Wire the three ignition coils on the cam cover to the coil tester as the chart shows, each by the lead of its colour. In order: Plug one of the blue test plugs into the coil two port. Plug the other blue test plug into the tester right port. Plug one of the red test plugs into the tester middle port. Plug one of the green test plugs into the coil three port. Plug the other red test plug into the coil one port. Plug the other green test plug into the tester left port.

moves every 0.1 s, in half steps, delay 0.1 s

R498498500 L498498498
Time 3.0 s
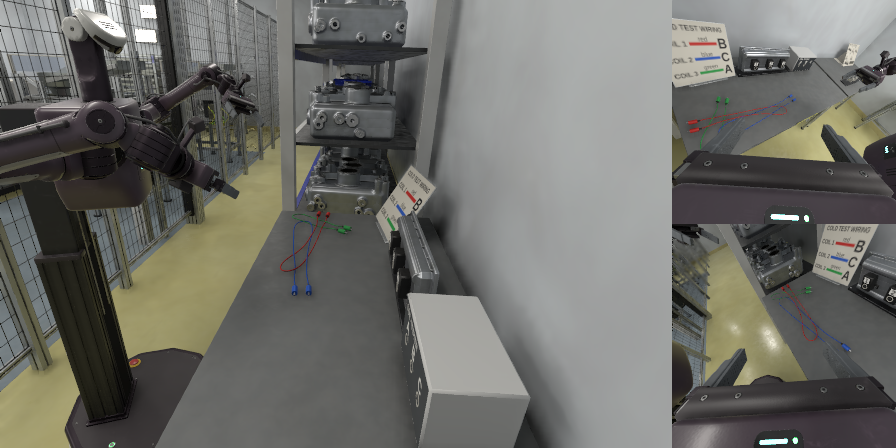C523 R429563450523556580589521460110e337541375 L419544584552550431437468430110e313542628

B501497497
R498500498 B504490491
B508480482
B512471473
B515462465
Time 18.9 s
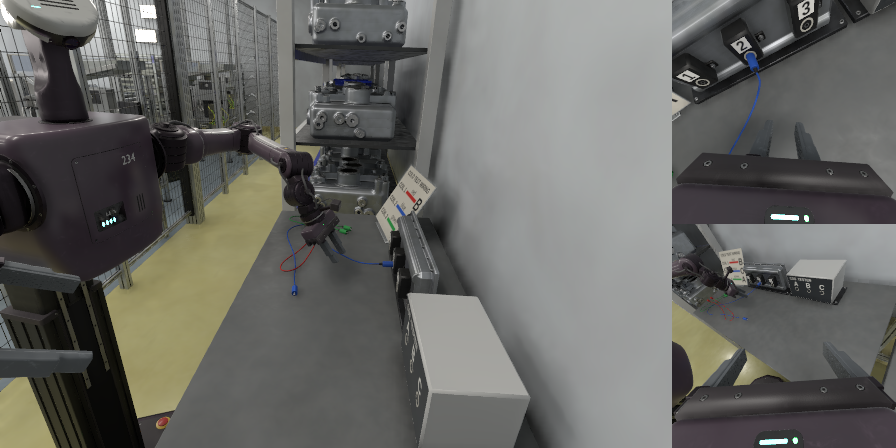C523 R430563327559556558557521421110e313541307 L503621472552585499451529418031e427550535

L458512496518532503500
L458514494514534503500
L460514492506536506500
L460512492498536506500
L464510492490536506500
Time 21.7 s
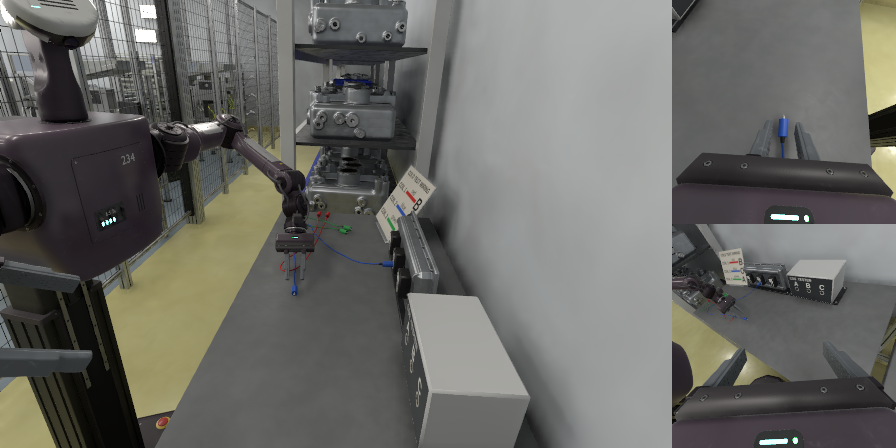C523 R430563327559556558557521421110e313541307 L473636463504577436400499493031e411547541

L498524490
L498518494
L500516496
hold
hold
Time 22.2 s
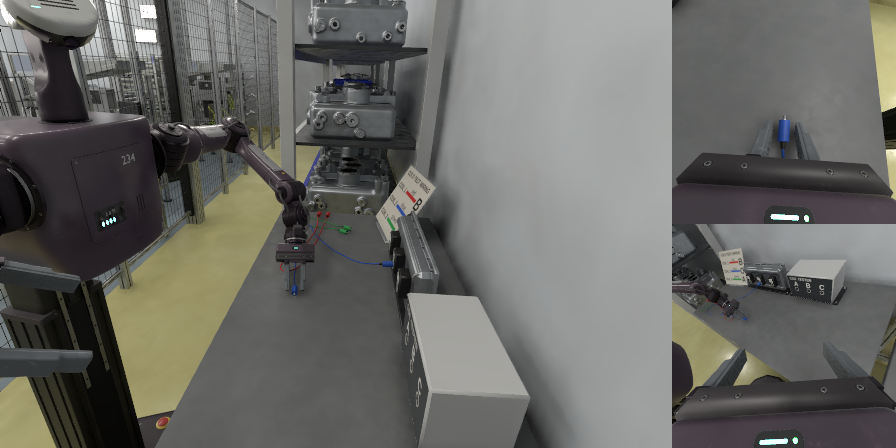C523 R430563327559556558557521421110e313541307 L473643460504577436400499492031e415549539

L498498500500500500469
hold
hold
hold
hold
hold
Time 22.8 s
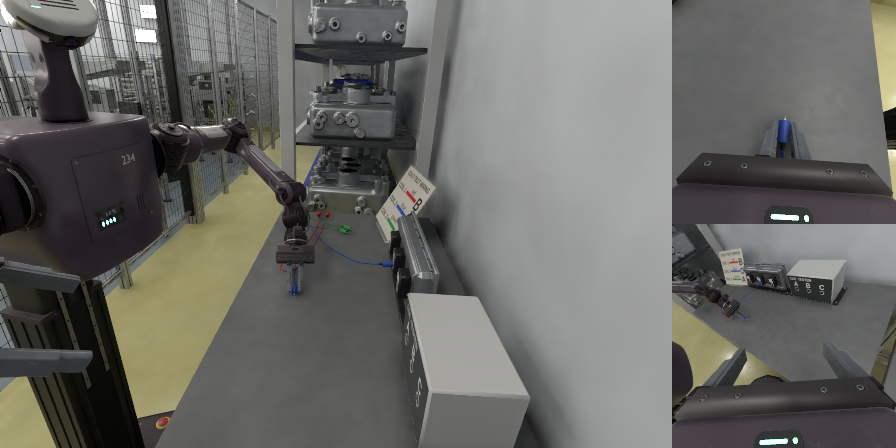C523 R430563327559556558557521421110e313541307 L473643460504577436400499493016e415549539

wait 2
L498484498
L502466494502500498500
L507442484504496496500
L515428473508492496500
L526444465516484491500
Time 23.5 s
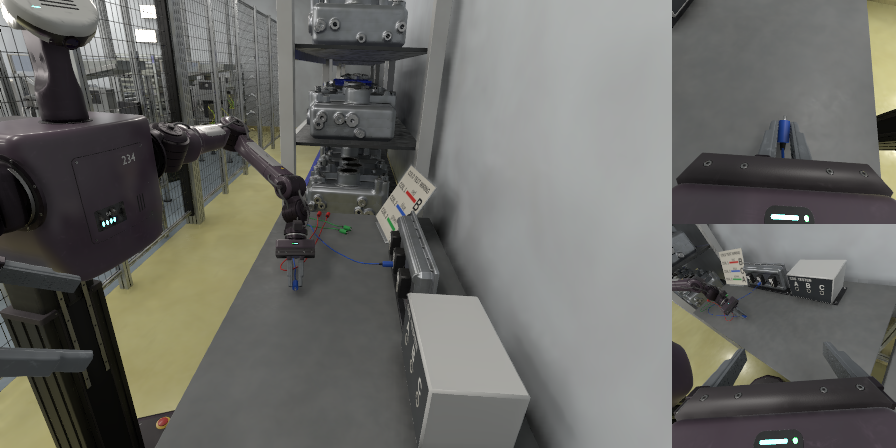C523 R430563327559556558557521421110e313541307 L474636458506577437400501491016e413548540

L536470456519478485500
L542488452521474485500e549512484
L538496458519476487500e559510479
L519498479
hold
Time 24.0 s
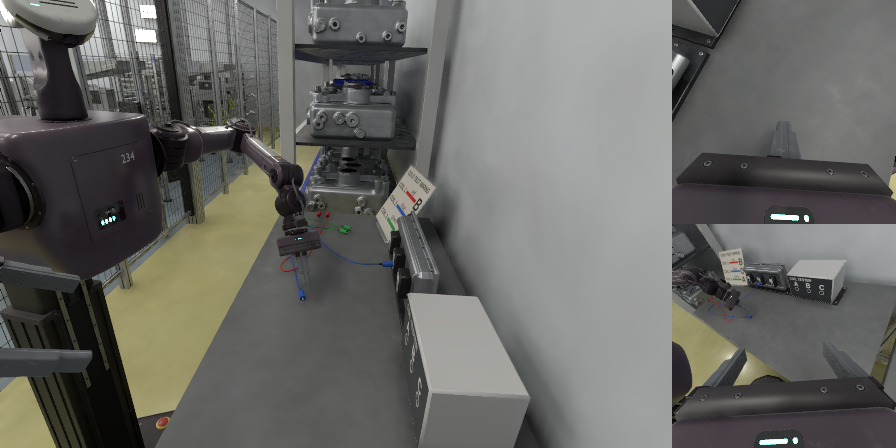C523 R430563327559556558557521421110e313540307 L484628447526585454405515473000e423549537

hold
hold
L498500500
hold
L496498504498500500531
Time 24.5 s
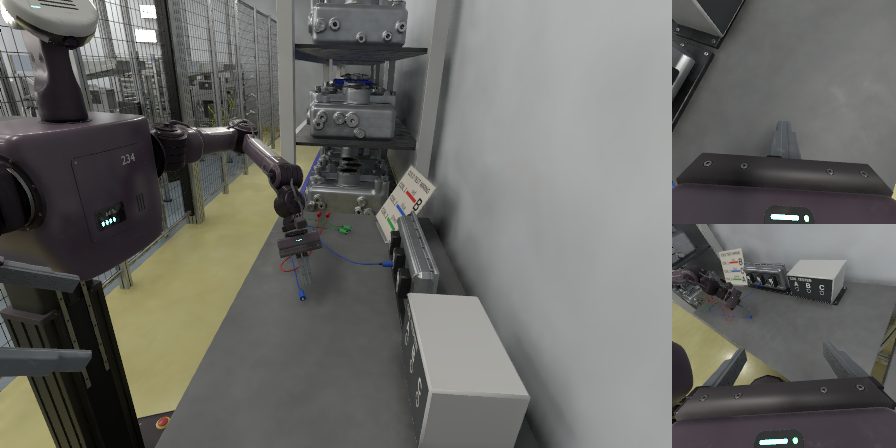C523 R430563327559556558557521421110e313541307 L484628447527585455405516472000e423549536

L492498510496500502500
L487500521490502504500
L482502533484502509500
L478506541480502509500
L476516545478502509500
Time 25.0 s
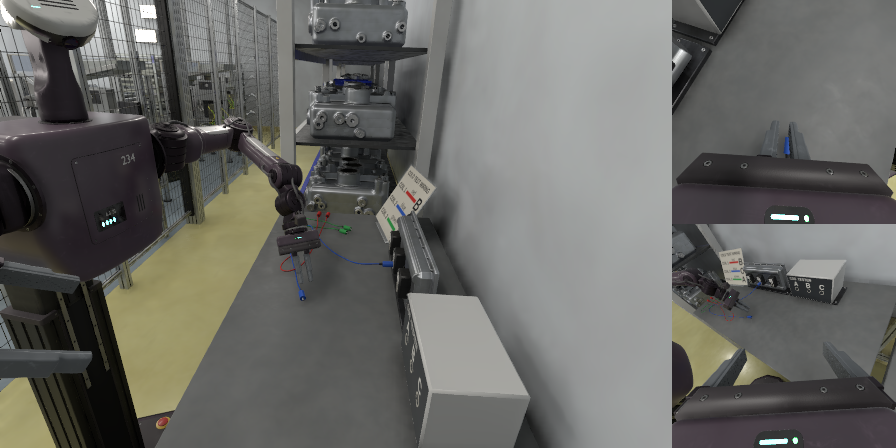C523 R430563327559556558557521421110e313541307 L482628451523583449404510472021e417548539

L480520537482502509500
L487518525490502506500
L493512512494502502500
hold
hold
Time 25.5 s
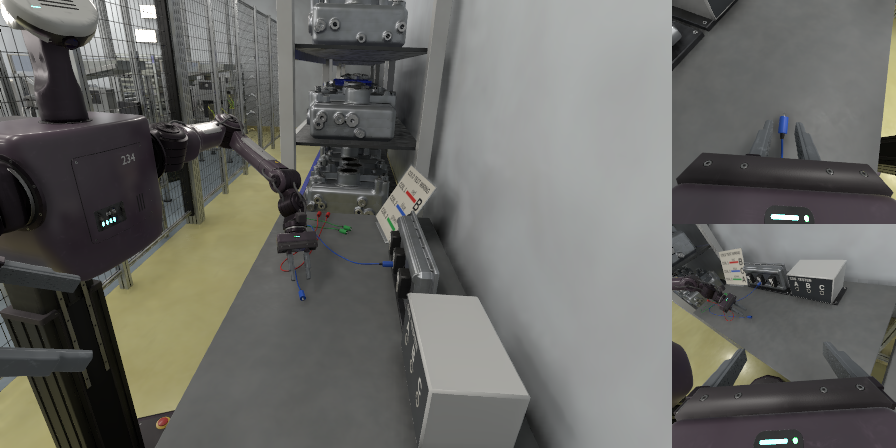C523 R430563327559556558557521421110e313541307 L478632459517577438404500473031e410546541

hold
hold
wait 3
L500506496
L502516490500502500500
L503526486
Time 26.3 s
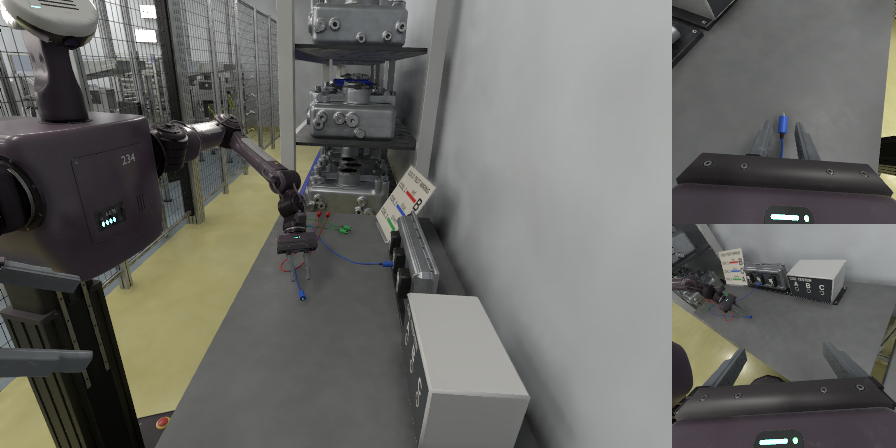C523 R430563327559556558557521421110e313541307 L478633459517576438404500473031e410546541

L505530484500502500500
L503528486
L502524492
L500520494
L498516496
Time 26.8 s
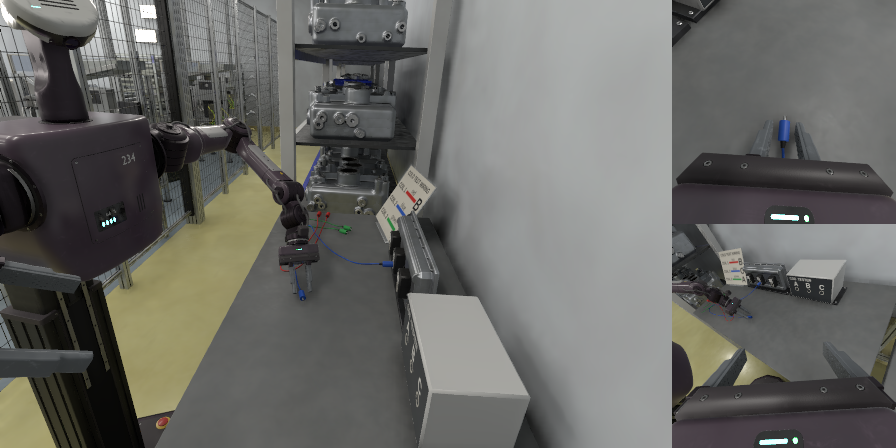C523 R430563327559556558557521421110e313541307 L479641455516577438403500475031e417549539

hold
L500500500
L500498500500500500469
hold
hold
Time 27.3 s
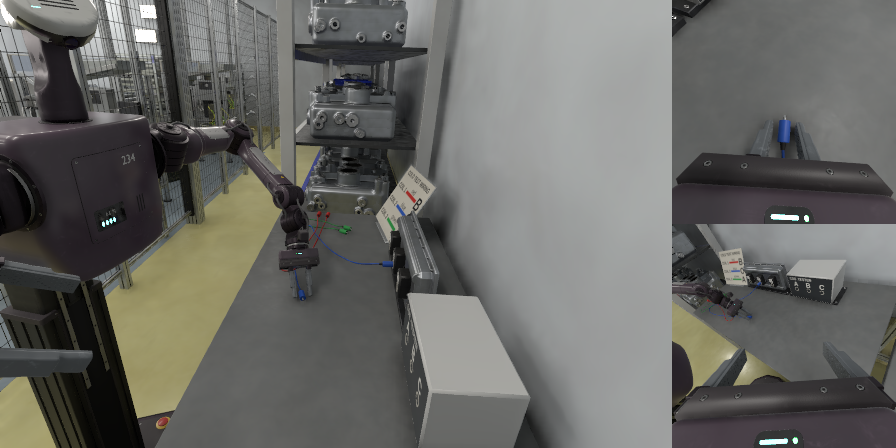C523 R430563327559556558557521421110e313541307 L479643454516577438403500475031e418550538

hold
hold
hold
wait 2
L498484498
L500466494502500498500
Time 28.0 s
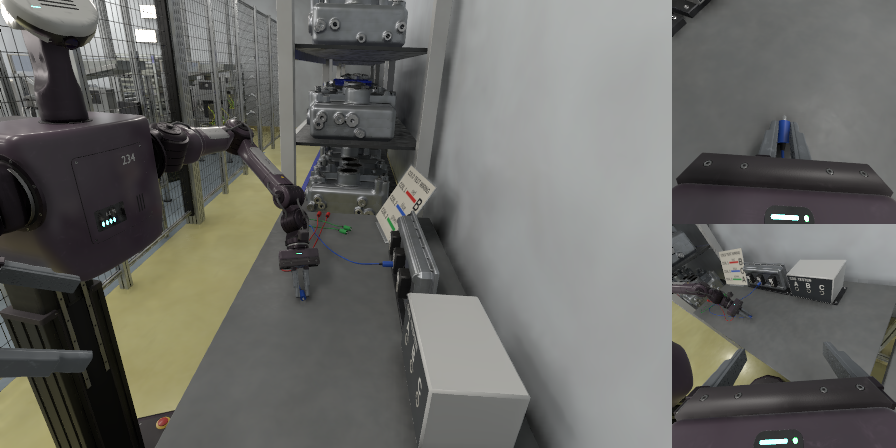C523 R430563327559556558557521421110e313541307 L480643454516577438403500475015e418550538

L507442484502498498500
L517428469504492498500
L534442450510482496500
L549468432514474493500
L560484421514468493500
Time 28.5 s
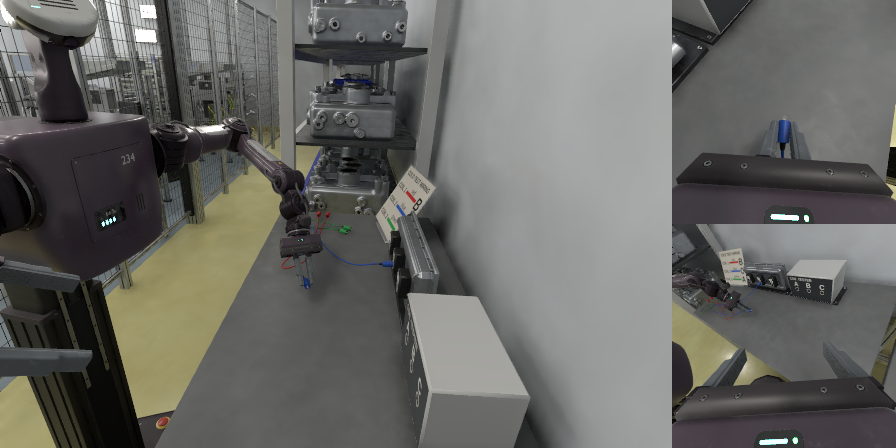C523 R430563327559556558557521421110e313541307 L484629447522579442405503468015e419549538

L564490419512464493500e599518443
L562492419508464494500
L560490417504466496500
L558490415498468498500
L560490415496470498500
